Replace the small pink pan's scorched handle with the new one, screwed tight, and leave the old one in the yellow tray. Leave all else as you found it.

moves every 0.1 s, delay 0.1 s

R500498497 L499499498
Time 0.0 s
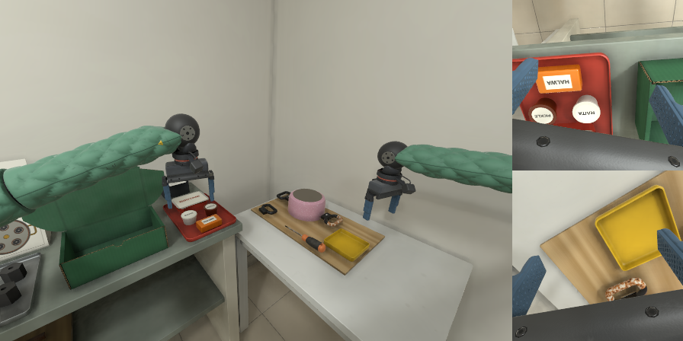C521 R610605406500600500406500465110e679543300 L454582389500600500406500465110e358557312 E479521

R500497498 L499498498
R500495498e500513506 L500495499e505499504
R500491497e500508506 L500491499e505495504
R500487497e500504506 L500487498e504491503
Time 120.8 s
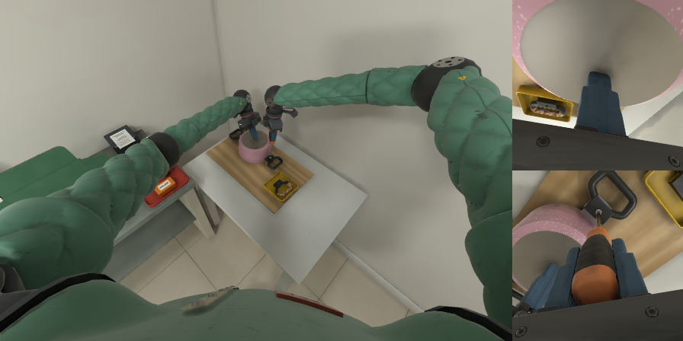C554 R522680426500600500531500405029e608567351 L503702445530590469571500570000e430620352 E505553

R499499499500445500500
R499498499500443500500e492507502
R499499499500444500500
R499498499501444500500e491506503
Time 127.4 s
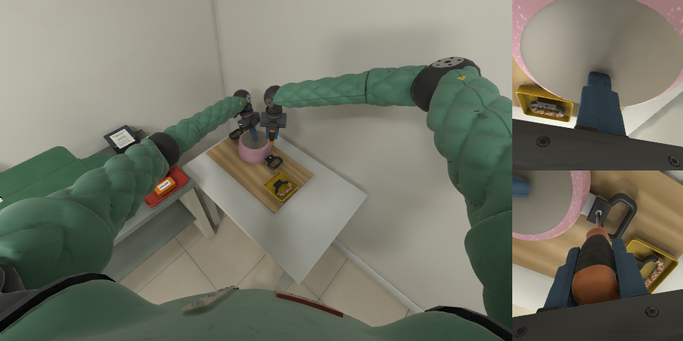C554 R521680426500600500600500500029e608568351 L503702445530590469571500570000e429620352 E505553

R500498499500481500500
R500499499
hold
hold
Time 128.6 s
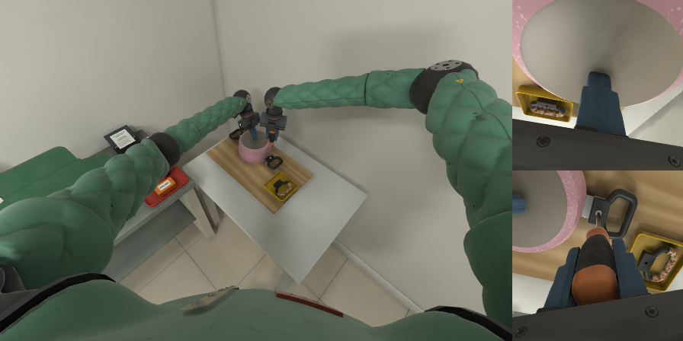C554 R522682426500600500592500461029e608569351 L503702445530590469571500570000e430620352 E505553

R501501499500556500500
R500501499500557500500e493507501
R500501498500557500500
R500501498500557500500e495507500
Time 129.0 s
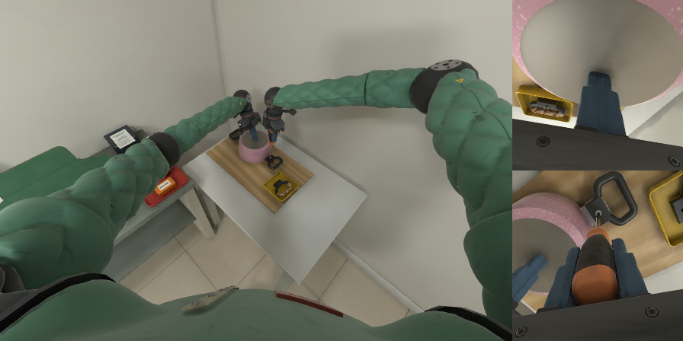C554 R522682426500600500533500406029e607569351 L503702445530590469571500570000e430620352 E505553

R500501498500556500500
R500501498500555501500e494507501
R500501498500554501500
R500501498500553500500e495508500
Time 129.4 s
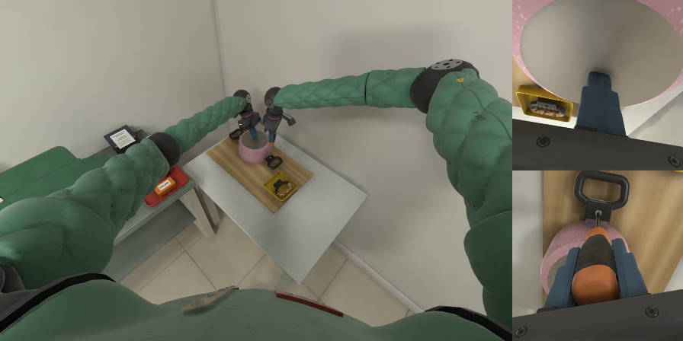C554 R522682426500600500462500407029e608568351 L503702445530590469571500570000e430620352 E505554

R500501498500553500500
R500501499500553500500e493507501
R500501499501554500500
R500501498501554500500e494508501
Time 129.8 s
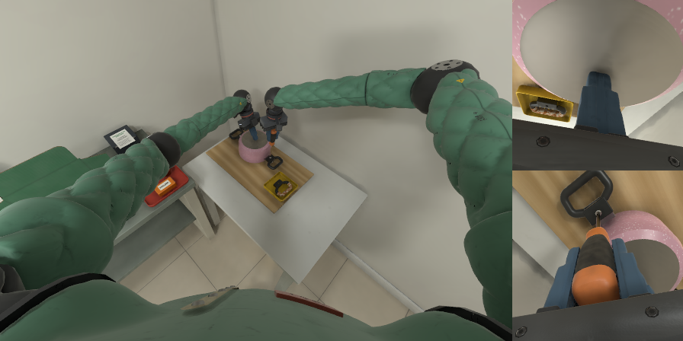C554 R522682426500600499404500471029e608569351 L503702445530590469571500570000e430620352 E505553

R500501498501554500500e493507502
R500501499500553500500
R500501499500554500500e492508502
R500501499501554500500
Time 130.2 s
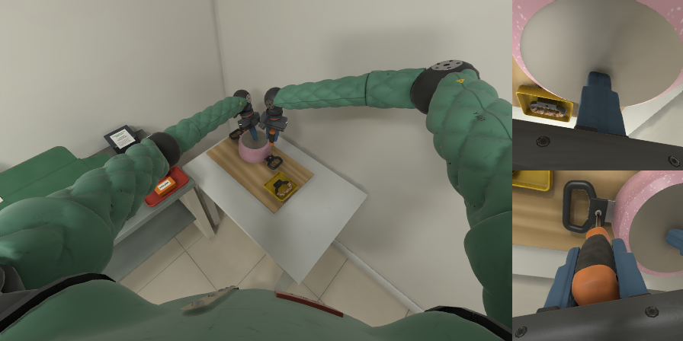C554 R522682426500600499413500549029e608569351 L503702445530590469571500570000e430620352 E505553

R499501499501555500500e492507502
R500501499500557500500
R500500499500550500500e492507502
R500497499500530500500
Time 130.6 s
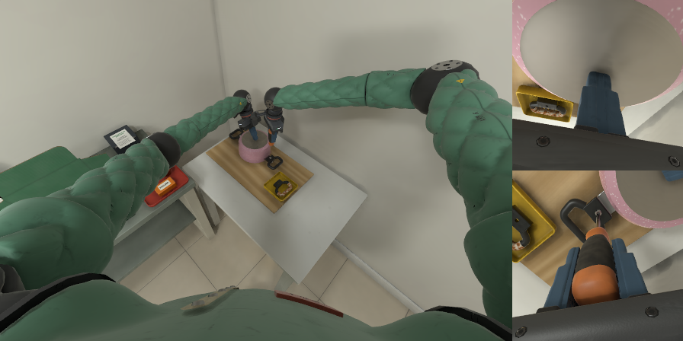C554 R522682426499600500476500597029e608569351 L503702445530590469571500570000e430620352 E505553

R500494499500506499500
R500494498500476499500
R501496498500454500500e495505501
R501498498500446500500e493505502
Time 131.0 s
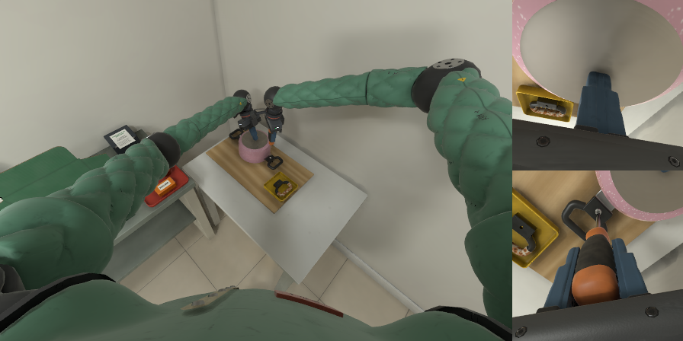C554 R522681425500600500469500595029e608568351 L503702445530590469571500570000e430620352 E505553

R501498499500445500500
R501498499500444500500e494508501
R501499499500444500500
R501498500500445500500e492506502
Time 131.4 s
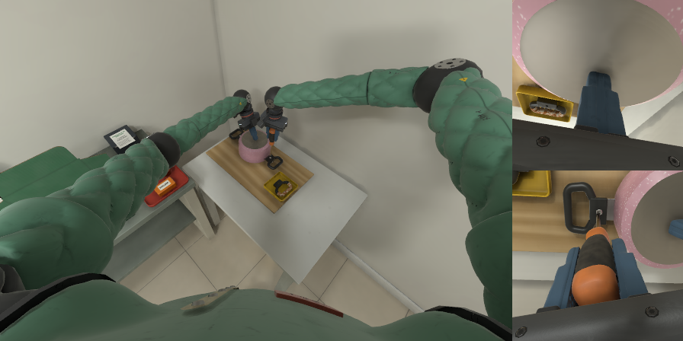C554 R522680425500600500409500541029e609568351 L503702445530590469571500570000e429620352 E505553

R501499499500446500500
R501498500500447500500e492506502
R501499499500446500500
R500498500500446500500e492506502
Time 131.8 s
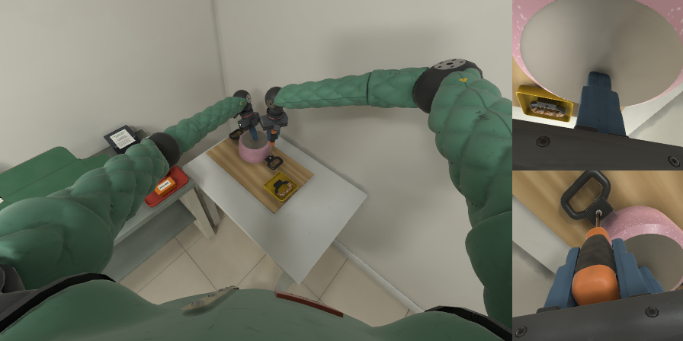C554 R522681425500600500407500463029e609568351 L503702445530590469571500570000e430620352 E505553

R500499500500446500500
R500498501501447500500e491506503
R500499500501448500500
R499498500500447500500e493507501
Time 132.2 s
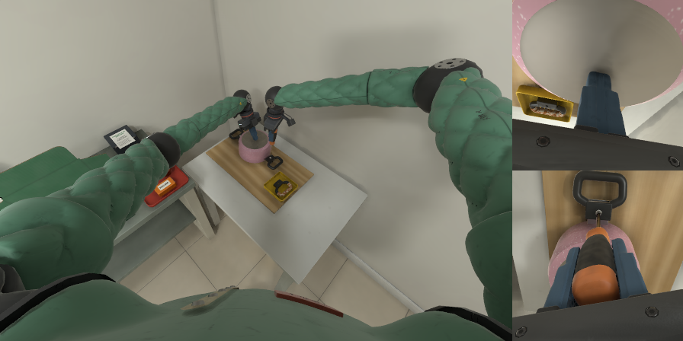C554 R522680426500600500462500408029e609568351 L503702445530590469571500570000e429620352 E505553

R500499500500446500500
R499498500500446500500e491506502
R499499499500445500500
R499498500501445500500e492506502
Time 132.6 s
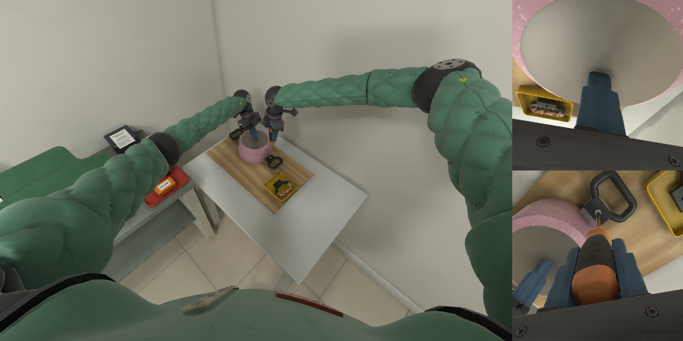C554 R522680426500600500531500405029e608568351 L503702445530590469571500570000e429620352 E505554

R499499499501444500500
R498498499500443500500e490506503
R499499499500445500500
R499498499500445500500e493507501
